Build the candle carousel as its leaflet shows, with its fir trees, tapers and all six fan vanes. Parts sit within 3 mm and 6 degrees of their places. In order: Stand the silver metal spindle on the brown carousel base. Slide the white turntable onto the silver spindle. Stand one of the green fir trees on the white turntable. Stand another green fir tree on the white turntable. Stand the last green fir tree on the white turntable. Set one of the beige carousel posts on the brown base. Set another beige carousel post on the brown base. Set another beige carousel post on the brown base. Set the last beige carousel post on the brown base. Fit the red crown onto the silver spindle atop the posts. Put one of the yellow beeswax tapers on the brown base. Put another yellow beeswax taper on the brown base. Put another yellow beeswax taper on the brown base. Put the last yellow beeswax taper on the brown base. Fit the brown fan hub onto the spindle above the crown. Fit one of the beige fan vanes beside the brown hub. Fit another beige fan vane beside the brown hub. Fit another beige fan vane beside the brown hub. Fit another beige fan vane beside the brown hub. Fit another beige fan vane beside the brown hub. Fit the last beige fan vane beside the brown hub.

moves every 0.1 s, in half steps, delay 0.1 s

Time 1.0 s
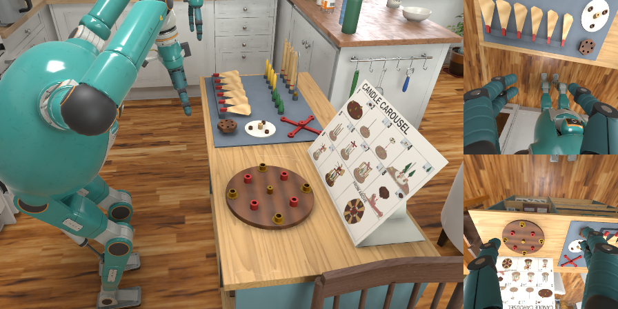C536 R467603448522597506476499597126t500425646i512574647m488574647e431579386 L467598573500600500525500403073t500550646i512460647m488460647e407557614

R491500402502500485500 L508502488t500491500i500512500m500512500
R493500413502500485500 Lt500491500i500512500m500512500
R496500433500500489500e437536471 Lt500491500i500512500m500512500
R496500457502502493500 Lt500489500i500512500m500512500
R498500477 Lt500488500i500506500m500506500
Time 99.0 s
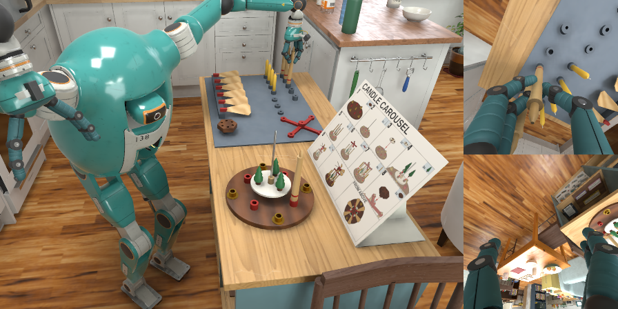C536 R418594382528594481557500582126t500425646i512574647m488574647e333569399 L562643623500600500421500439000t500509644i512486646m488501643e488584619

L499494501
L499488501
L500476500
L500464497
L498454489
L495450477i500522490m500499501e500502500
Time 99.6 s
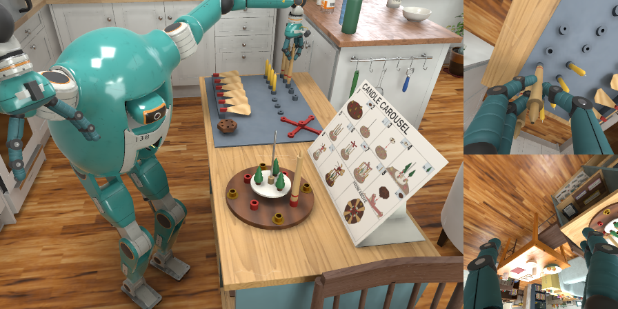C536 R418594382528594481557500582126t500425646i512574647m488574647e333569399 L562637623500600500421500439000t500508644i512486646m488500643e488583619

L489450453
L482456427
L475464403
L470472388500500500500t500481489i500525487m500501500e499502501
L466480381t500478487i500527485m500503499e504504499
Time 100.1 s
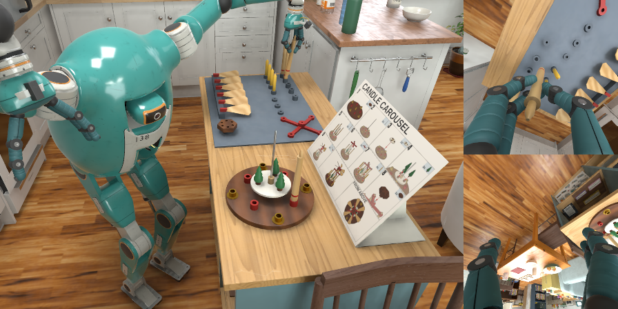C536 R418594382528594481557500582126t500425646i512574647m488574647e333569399 L556625601500600500421500439000t500508644i512486647m488500643e486583619

L467484378t500475485i500529484m500505498e513498493
L464488378e522494488
L462488377t500475484i500531483m500506498e526488484
L462490377e536486477
L462492377497500503500e545484469
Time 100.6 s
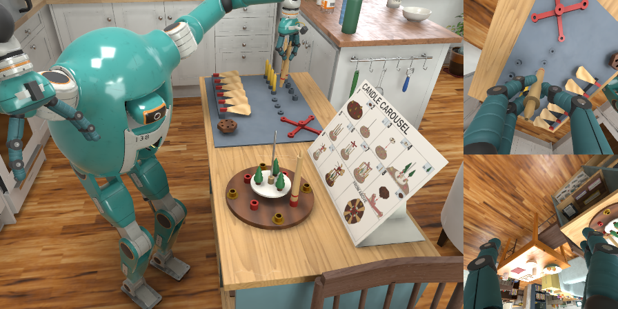C536 R418594382527594481557500582126t500425646i512574647m488574647e333569399 L547621568501600501421501439000t500507643i512486646m488501643e492581616

L464492378e550480462
L462494380i500531482m500504498
L462492380499500501500
L462492380
L461492378497500503500t500478487i500530483m500502500
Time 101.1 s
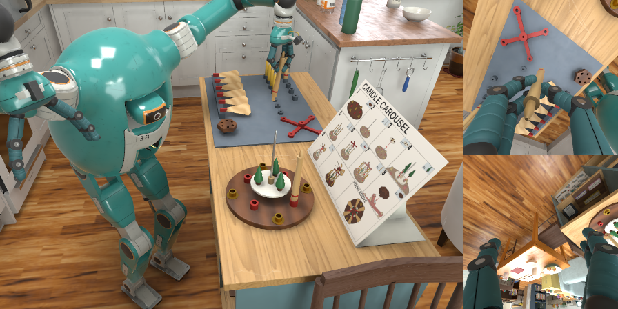C536 R418594382527594481557500582126t500425646i512574647m488574647e333569399 L537619538500600500421500439000t500507643i512486646m488501643e508575602

L462494380t500482490i500527486m500498502
L462494380t500479488i500529484m500500501e552466409
L462494380500498503500t500480488
L462494380t500482490i500527485m500498501
L462496380499500501500t500483491i500527486m500497502
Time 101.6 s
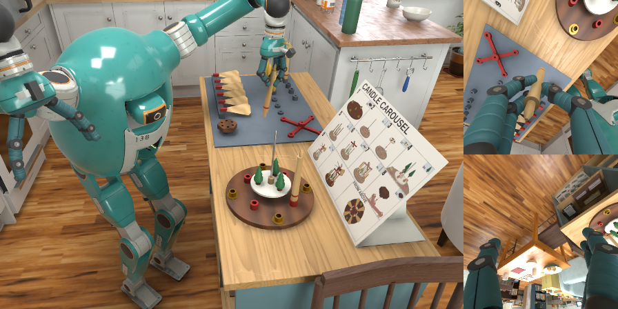C536 R418594382527594481557500582126t500425646i512574647m488574647e333569399 L526617502498600500421498438000t500508643i512486646m488500644e522567576

L462496380t500482490i500527485m500498501e523474386
L462496380m500497502
L464498378t500480489i500529484m500499501
L467500378t500478487i500531483m500501500
L469504379t500475485i500533481m500503499e488492381
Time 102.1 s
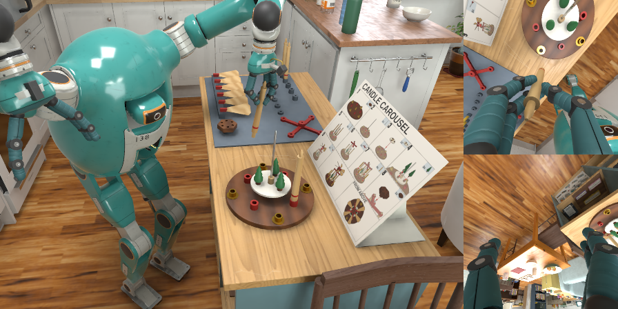C536 R418594382527594481557500582126t500425646i512574647m488574647e333569399 L516617469497600500421498439000t500507644i512486646m488500644e525562543

L474508377499500499500i500533480
L482516378500500494500
L492526382500500492500
L503538394500502492500
L511546408502502490500
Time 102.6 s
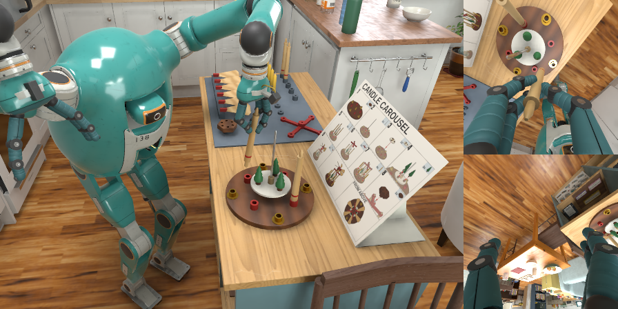C536 R418594382527594481557500582126t500425646i512574647m488574647e334569399 L512622437502600501421502439000t500507643i512486646m488500644e517565510

L512550437502500490500
L511546462500500492500
L509534483
L504522496t500481489i500530482m500497502
L503514500t500484491i500528484m500494503
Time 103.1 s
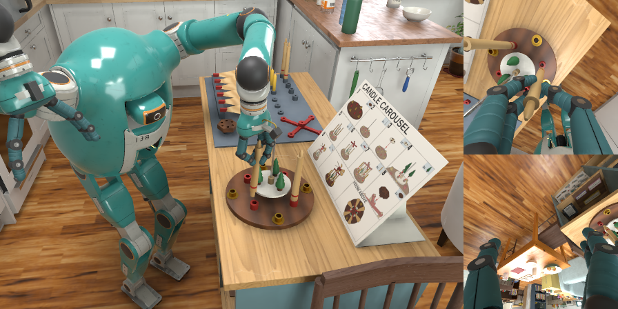C536 R418594382527594481557500582126t500425646i512574647m488574647e333569399 L514632427507600503421507439000t500507643i512486646m488500644e513572500

Lm500495503
L500502500
hold
hold
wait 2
L500500500
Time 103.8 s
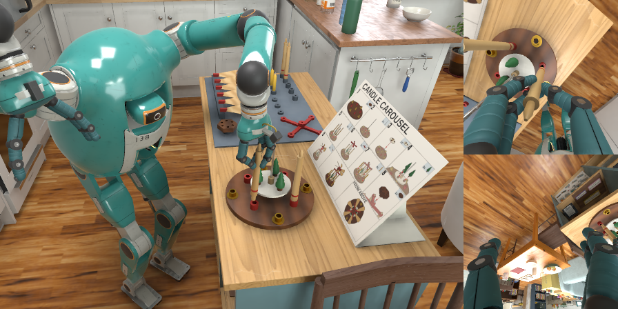C536 R418594382528594481557500582126t500425646i512574647m488574647e333569399 L515633427507600502421507439000t500507644i512486646m488499645e513572500

L501502499499500499500
L501506499
L500510500
L500510500500500497500
L500510500
L500510500500500500500
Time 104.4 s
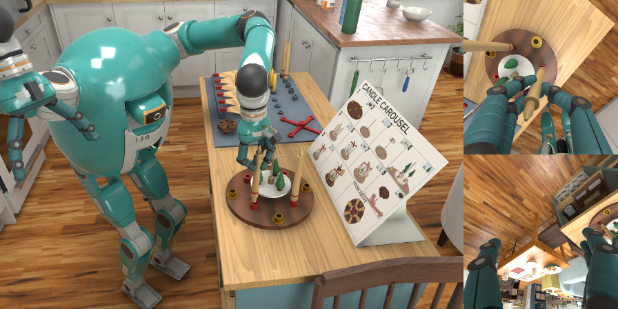C536 R418594382528594481557500582126t500425646i512574647m488574647e333569399 L515636427509600502421508439000t500507644i512486646m488499645e514573500

L500510500
L500510500
L500512500e497496500
L499512501499500499500e499496499
L497508500
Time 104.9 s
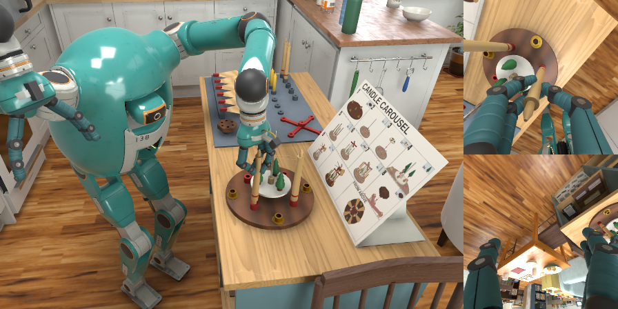C536 R418594382528594481557500582126t500425646i512574647m488574647e333568399 L515638427509600501421508439000t500507644i512486646m488499645e514573500

L499512501499500499500
L499510501
L499508501500500497500
L497506500
hold
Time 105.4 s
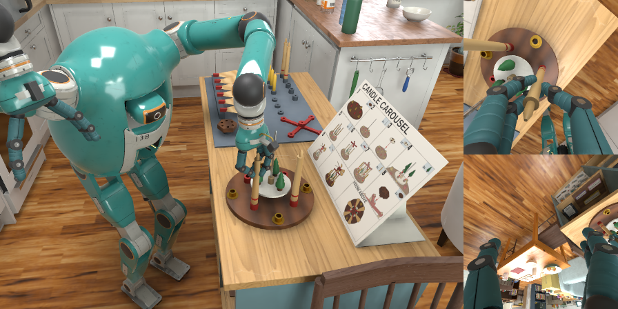C536 R418594382527594481557500582126t500425646i512574647m488574647e333568399 L514641427511599501421509439000t500507644i512486646m488499645e514574500

L500504500
Lt500484492m500496502
Lt500482490i500530482m500498501
L500500500t500478487i500533480m500501500
hold
hold
Lm500500501
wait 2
Lt500487493i500520490
Lt500499500i500502500m500500499
Lt500501500i500499500m500498500
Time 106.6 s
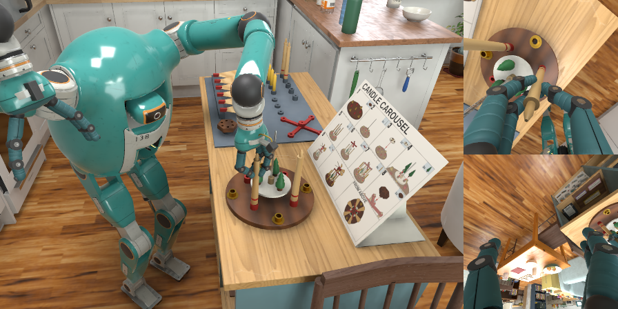C536 R418594382528594481557500582126t500425646i512574647m488574647e333568399 L514641427511599501421509439000t500508644i512485647m488500645e514574500

Lt500502500i500498500m500497500
Lt500503499i500498499m500495500
Lt500507500i500495499m500487501
Lt500511501i500490499m500476502
L500500500t500510501i500491499m500475502
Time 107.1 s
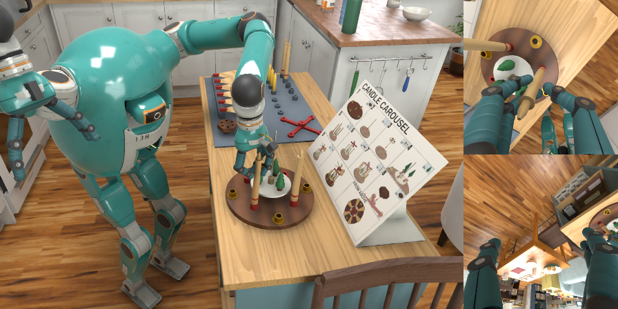C536 R418594382528594481557500582126t500425646i512574647m488574647e333568399 L514641427511599501421509439016t500516644i512476647m488489644e514574500

Lt500507501m500480501
Li500501500m500496501
Li500506501m500503501
Lm500505501
Lm500504500
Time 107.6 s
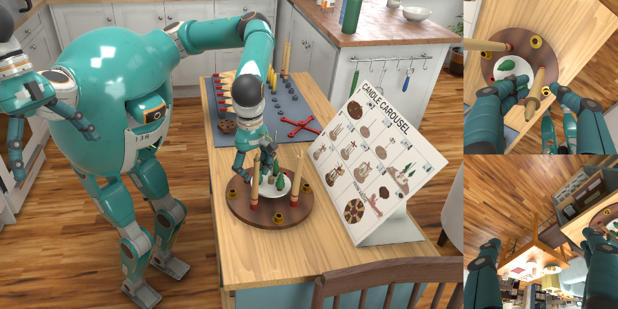C536 R418594382528594481557500582126t500425646i512574647m488574647e333568399 L514641427511599501421509439029t500522645i512477647m488477647e514574500

Li500502500m500502500
hold
hold
L500494500
L500484500
L500470500
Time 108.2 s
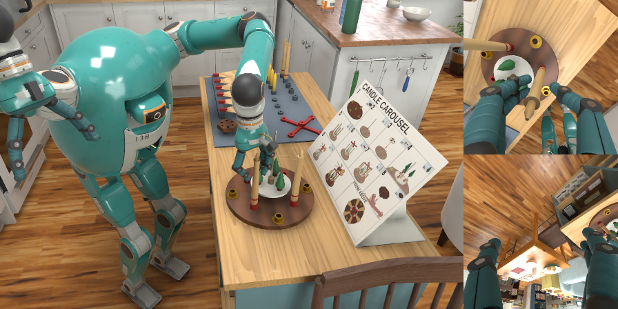C536 R418594382528594481557500582126t500425646i512574647m488574647e333568399 L514639427511599501421509439028t500522645i512478647m488478647e514573500

L500460500
L500448500
L501440501
L501438513
L502438531
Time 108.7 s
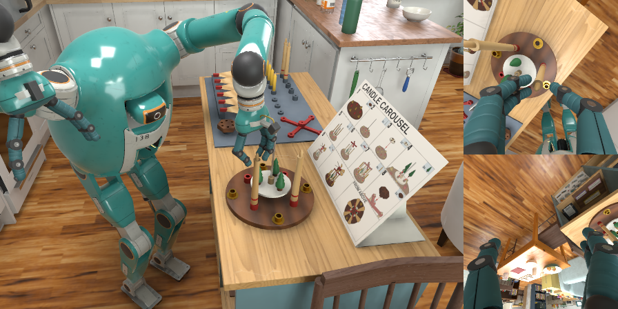C536 R418594382528594481557500582126t500425646i512574647m488574647e333568399 L514624429511599501421509439028t500523645i512478647m488478647e512567502

L505444558
L508450582
L514462604501500501500
L518472617e532474612
L522484624500500503500e529484620
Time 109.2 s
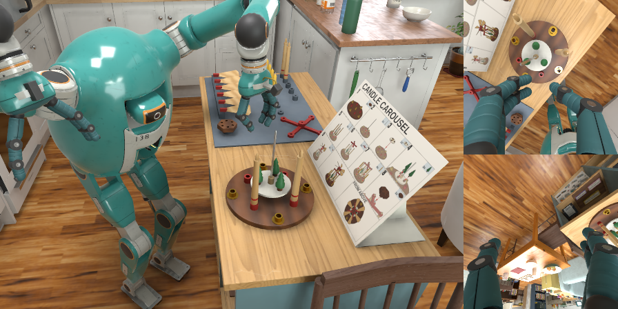C536 R418594382528594481557500582126t500425646i512574647m488574647e333568399 L517613451511599500421509439028t500523645i512478647m488478647e520558525

L523492625e523494625
L526496626503500503500e516504624
L528498624503500503500e508512621
L529502623e499518623
L531502624501500504500e488520623
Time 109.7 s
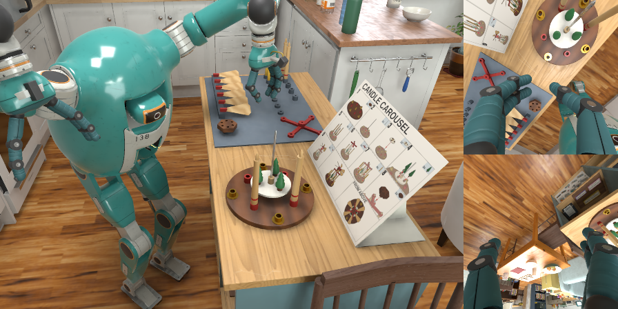C536 R418594382528594481557500582126t500425646i512574647m488574647e333568399 L525612488509600500421507439028t500523645i512478647m488478647e523560559

L531500624
L529502626
L529502623501500501500
L531502621
L532502623501500501500
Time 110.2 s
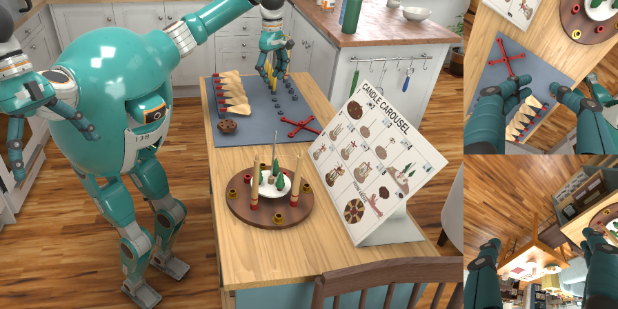C536 R418594382528594481557500582126t500425646i512574647m488574647e333568399 L532613519507600500421505439028t500523645i512478647m488478647e515569591

L531502624501500504500
L529502623
L529502623
L529502623501500501500e441534557
L531502624e446534547
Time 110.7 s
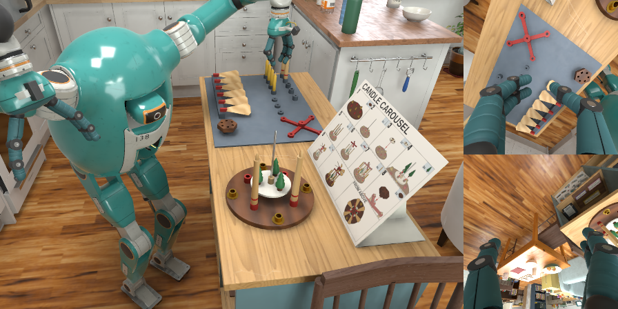C536 R418594382528594481557500582126t500425646i512574647m488574647e333568399 L540613553504600500421503439028t500523645i512478647m488478647e498578612

L532502623501500501500e452530539
L531504621501500501500e452512531
L531504621501500501500e451490524
L531504624501500501500e454476515
L532502623501500501500e464476509
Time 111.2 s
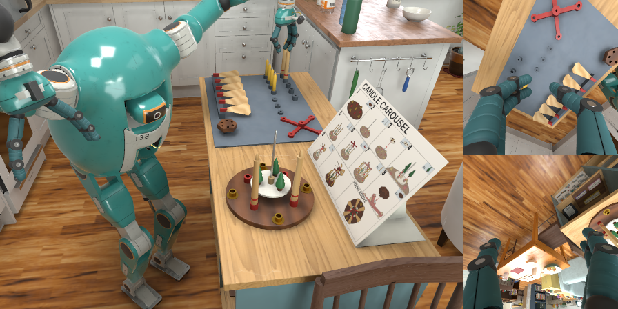C536 R418594382528594481557500582126t500425646i512574647m488574647e333568399 L548614587502600499421501439028t500523645i512478647m488478647e484580620

L531504621e481488504
L532506623e496496501
L532510623501500501500e507498496
L531516619e520498492
L530522612501500501500e529500487
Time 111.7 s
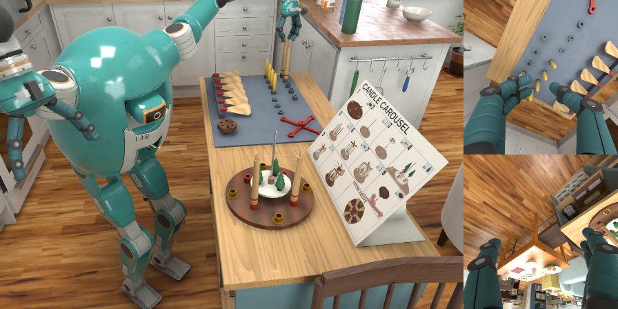C536 R418594382528594481557500582126t500425646i512574647m488574647e333568399 L556617620500600499421500439028t500523645i512478647m488478647e484578619

L525528592
L520530569
L514524542
L508518520
L503508506501500501500
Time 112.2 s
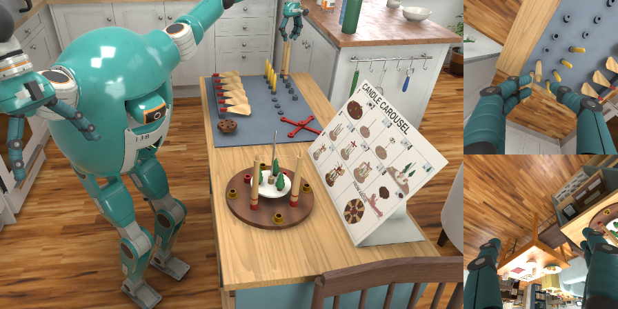C536 R418594382528594481557500582126t500425646i512574647m488574647e333568399 L560623637500600500421499439028t500523645i512478647m488478647e490578616

L500502500
hold
hold
hold
L500508500
L501516499499500499500
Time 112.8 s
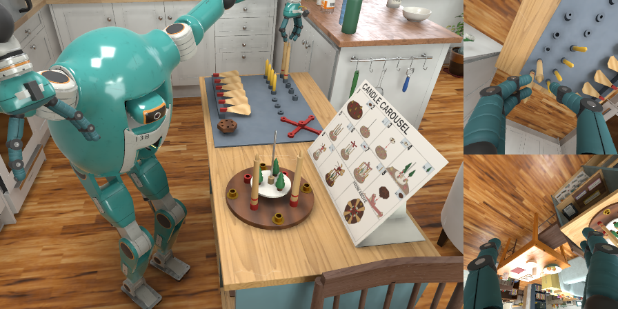C536 R418594382528594481557500582126t500425646i512574647m488574647e333568399 L560624637499600500421499439028t500523645i512478647m488478647e490578616

L499530499
L499542499
L500550500
L500556500
L500554500e494512505
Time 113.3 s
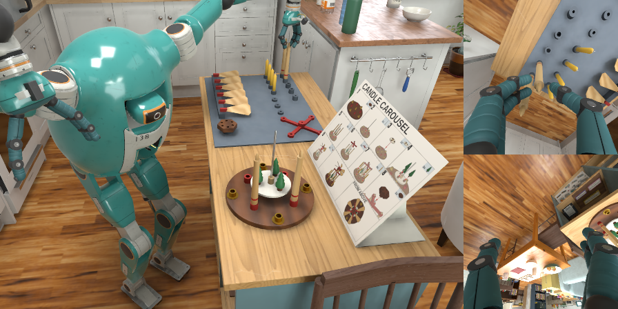C536 R418594382528594481557500582126t500425646i512574647m488574647e333568399 L560636637499600499421499439028t500523645i512478647m488478647e489579617

L500544500
L500530500
L500520500
hold
hold
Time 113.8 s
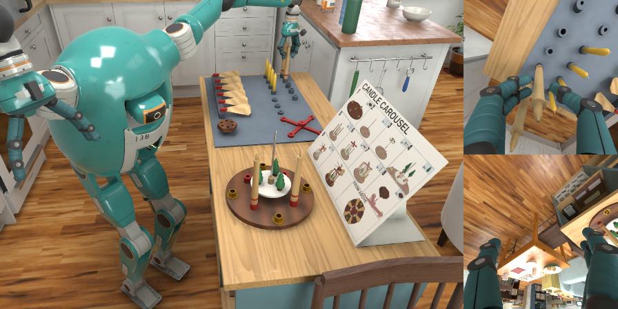C536 R418594382528594481557500582126t500425646i512574647m488574647e333568399 L560643637499600499421499439028t500523645i512478647m488478647e489581618

hold
Lt500496500i500506500m500505500
hold
Lt500496500i500506500m500505500
Lt500496501i500506500m500505500
Lt500496501i500506500m500505500
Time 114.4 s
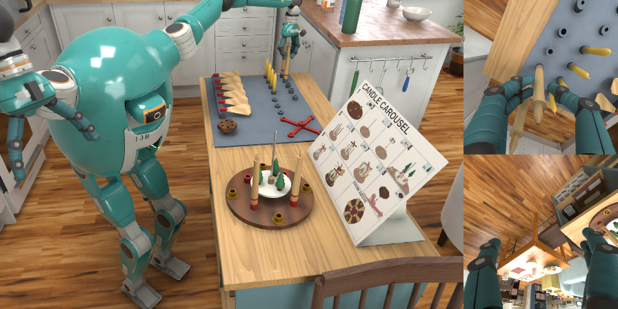C536 R418594382528594481557500582126t500425646i512574647m488574647e333568399 L560643637499600499421499439016t500518645i512485647m488484647e489581618

Lt500495500i500506500m500505500
Lt500494500i500506500m500505500
Lt500494500i500506500m500505500
Lt500495498i500505498m500504498
Lt500484491i500513493m500513494
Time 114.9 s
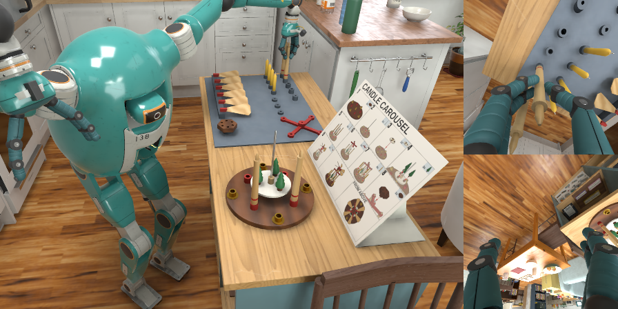C536 R418594382528594481557500582126t500425646i512574647m488574647e333568399 L560643637499600499421499439006t500513647i512491648m488488647e489581618

Lt500473484i500521488m500521489
Lt500471482i500522488m500523488
Lm500524488
Li500514493m500526487
Li500508496m500527486
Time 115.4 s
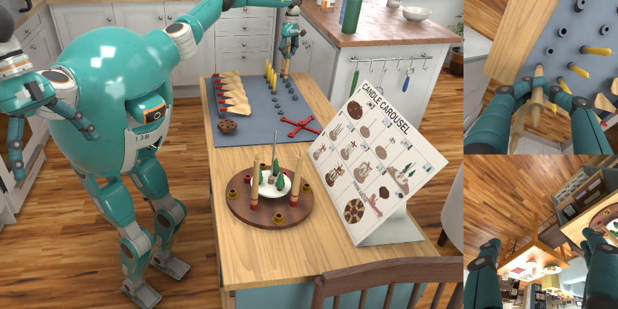C536 R418594382528594481557500582126t500425646i512574647m488574647e333568399 L560643637499600500421499439000t500509644i512501642m488488646e489581618

Li500507497
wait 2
L499494499
L499488499
L500476500m500528485
L500466497
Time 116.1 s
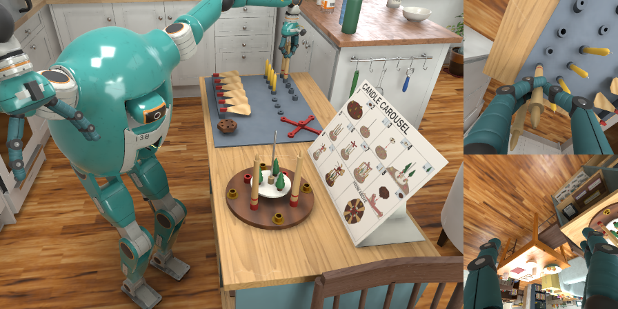C536 R418594382528594481557500582126t500425646i512574647m488574647e333568399 L560642637500600500421499439000t500509644i512501643m488488646e488580618

L499456490
L497450479501500499500i500506497
L493452454
L490456427501500499500e481500509
L487464403e483502508
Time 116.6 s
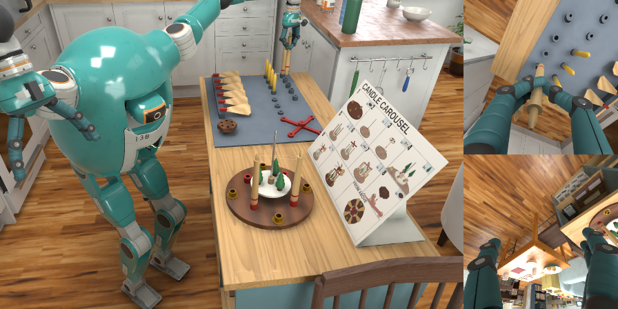C536 R418594382528594481557500582126t500425646i512574647m488574647e333568399 L559628627501600501421501439000t500509644i512500643m488488646e485579619

L483474388501500499500i500505498m500529484e486500505
L479482380503500500500e496498501
L475486379e501498499
L474490377e510498496
L471496377e517498492
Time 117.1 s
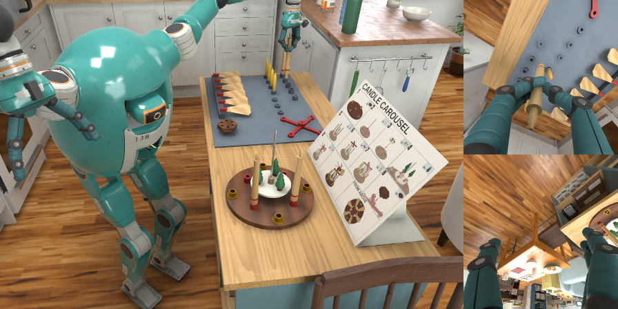C536 R418594382527594481557500582126t500425646i512574647m488574647e333568399 L554623598502600503421503439000t500509644i512500643m488488646e484578619

L468496377500500500500e525496488
L464498378i500504499m500529483e533496483
L464496378e539494477
L465498380e549494471
L465500380
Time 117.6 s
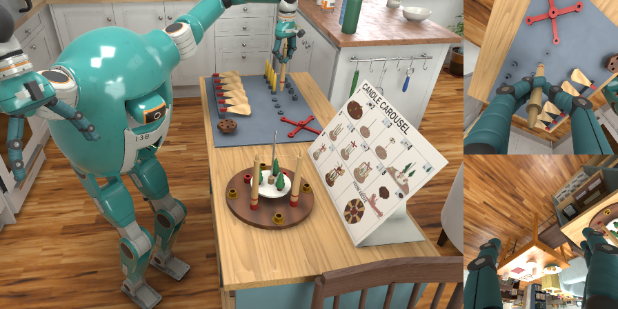C536 R418594382527594481557500582126t500425646i512574647m488574647e333568399 L544622562502600504421504439000t500509644i512500643m488488646e494577614

L465498380
L464500381500500500500
L464498381
L464500381i500503499m500530482
L464500381
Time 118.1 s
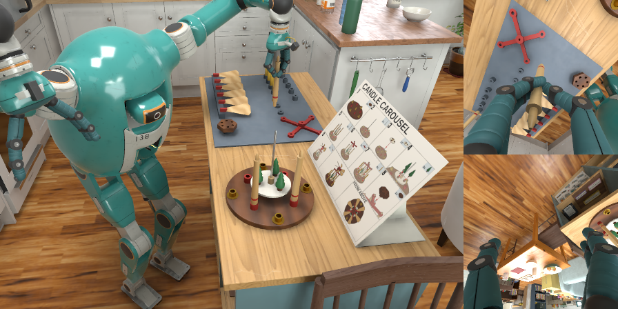C536 R418594382527594481557500582126t500425646i512574647m488574647e333568399 L535622533503600504421505439000t500509644i512500643m488488646e512574597

L464500381e563488401
L465500380500500500500e557484393
L465502380e548486387
L464504381i500502500e540492384
L464504381e529492378
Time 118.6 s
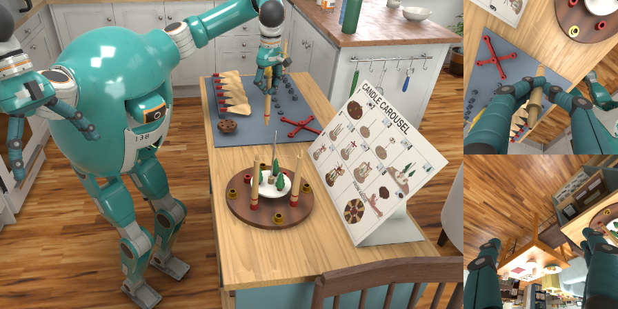C536 R418594382527594481557500582126t500425646i512574647m488574647e333568399 L524622497503600505421505439000t500509644i512500643m488488646e527571568

L462504380500500500500e518490375
L464508381m500531481
L463512384
L467520394
L472528408
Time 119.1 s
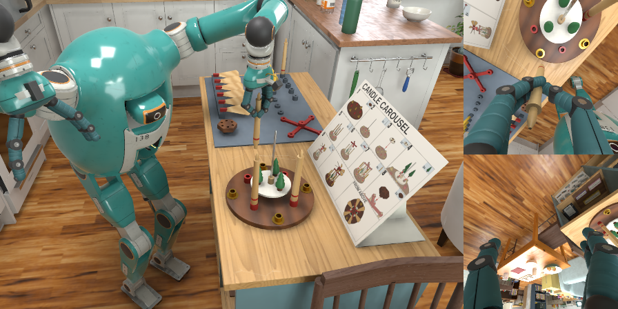C536 R418594382527594481557500582126t500425646i512574647m488574647e333568399 L515624468502600506421505439000t500509644i512500644m488488646e528571534

L480534434
L488532457i500501501
L495526480
L499520493
L500512500
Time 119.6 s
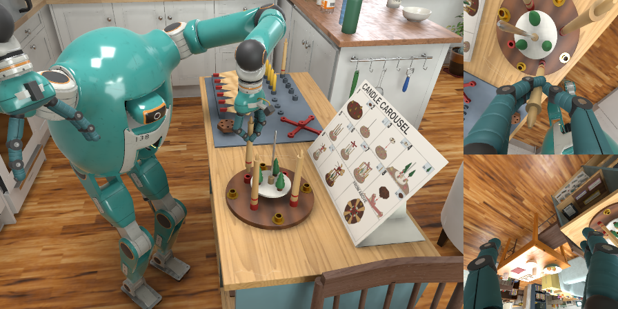C536 R418594382527594481557500582126t500425646i512574647m488574647e333568399 L512632454503600505421505439000t500509644i512500644m488488646e527575524

L499506501
Lm500532480
hold
L501500501
hold
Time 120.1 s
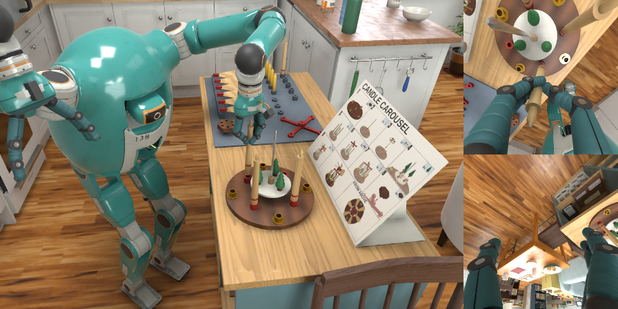C536 R418594382528594481557500582126t500425646i512574647m488574647e333568399 L512633454503600505421505439000t500509644i512500644m488488646e527575524

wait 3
L500502500i500500501m500532479
L501506501
L500510503
L500510503e500500500
L500510500e497494497
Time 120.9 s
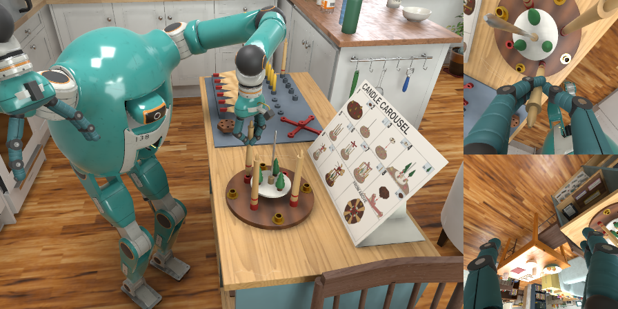C536 R418594382528594481557500582126t500425646i512574647m488574647e333568399 L512635455503600505421505439000t500509644i512500644m488488646e527576524

L500510500e500500500
L500510500
L500510500
L500510500501500499500
L499510499
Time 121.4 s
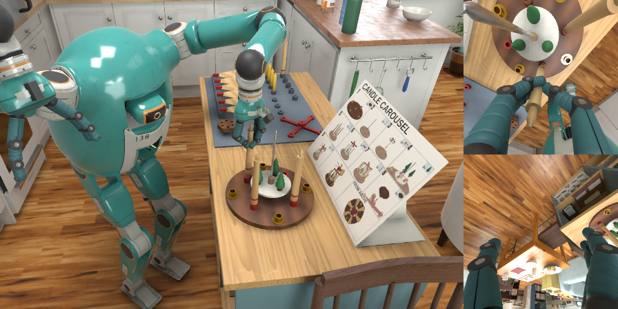C536 R418594382527594481557500582126t500425646i512574647m488574647e333568399 L512638455503600505421506439000t500509644i512500644m488488646e528577524

L499510499i500499501m500533478
L499512499
L499510499501500499500
L499508499m500532480
L500506500
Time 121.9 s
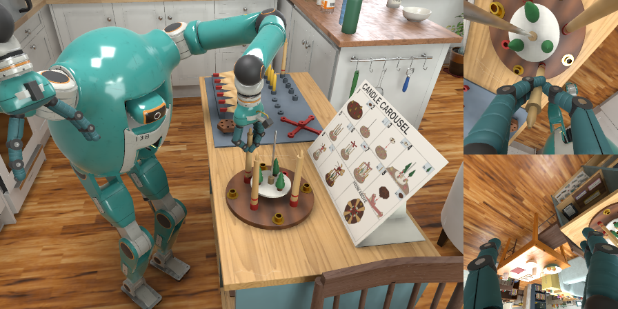C536 R418594382528594481557500582126t500425646i512574647m488574647e333568399 L511641454504600506421507439000t500509644i512500644m488488646e527578523

L500504500
hold
hold
Lt500486493m500518491
Lt500501500i500501500m500501500
Lt500502500i500498500m500499500
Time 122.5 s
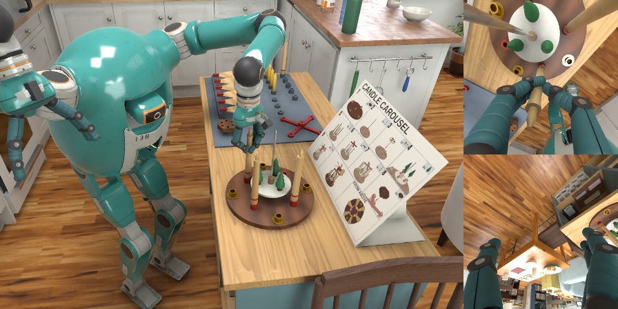C536 R418594382528594481557500582126t500425646i512574647m488574647e333568399 L511641454504600506421507439000t500509644i512500644m488487646e527578523

Lt500502500i500497500m500498500
Lt500503500i500494501m500497500
Lt500508500i500483502m500494499
Lt500512500i500476502m500490499
L500500500t500508501i500481502m500493500
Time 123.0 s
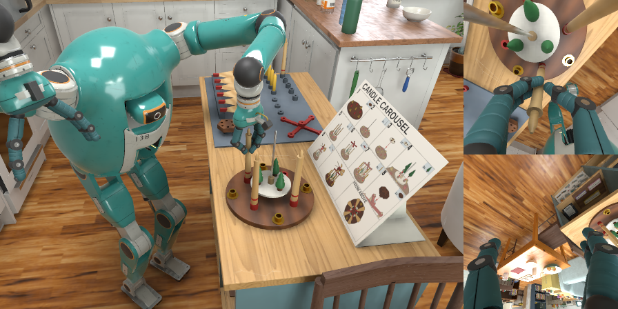C536 R418594382527594481557500582126t500425646i512574647m488574647e333568399 L511641454504600506421507439013t500517644i512490645m488481646e528578523

Li500491501m500498500
Lt500501501i500499501
Lm500502500
hold
hold
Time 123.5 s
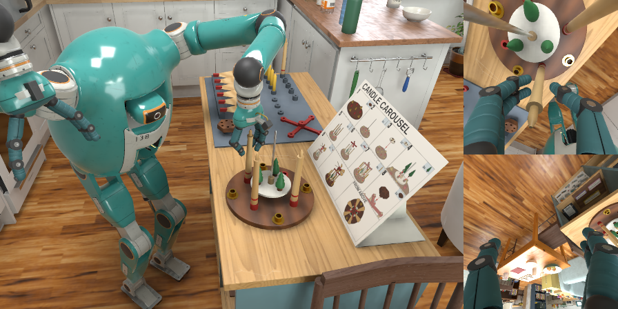C536 R418594382528594481557500582126t500425646i512574647m488574647e333568399 L511641454504600506421507439028t500523645i512478647m488478646e528578523

hold
hold
hold
hold
hold
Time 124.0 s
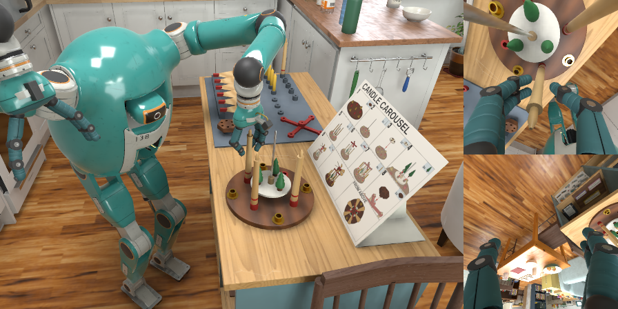C536 R418594382528594481557500582126t500425646i512574647m488574647e333568399 L511641454504600506421507439028t500523645i512478647m488478646e528578523

hold
hold
hold
hold
L500494500
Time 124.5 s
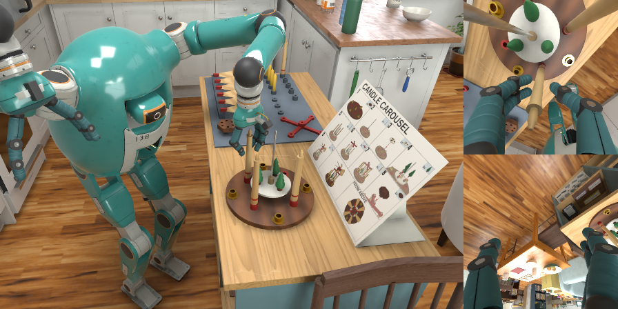C536 R418594382528594481557500582126t500425646i512574647m488574647e333568399 L511641454504600506421507439028t500523645i512478647m488478646e528578523

L500486500
L500472500
L500458500
L500448500
L500442503
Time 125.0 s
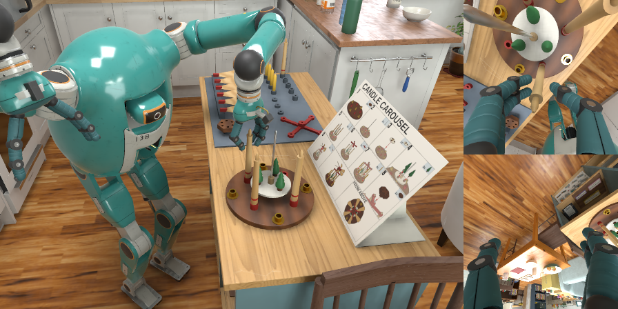C536 R418594382528594481557500582126t500425646i512574647m488574647e333568399 L511634454504600506421507439028t500523645i512478647m488478646e527574523

L502438514
L503440530500496500500
L508446555500494500500
L514454583501492501500e505472582
L520466604500490503500
